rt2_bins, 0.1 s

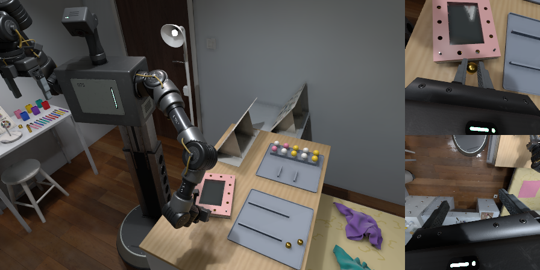R 383 -51 742, 0 0 -100, 0 100 0, 110. L 270 472 107, -68 16 -71, 27 96 -4, 22. Base. Camera 1014 683 1100, -78 -20 -59, -21 98 -6

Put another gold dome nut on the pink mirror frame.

0 128 128 128 128 128 128 0 125 112 127 131 134 142 227 128 128 128
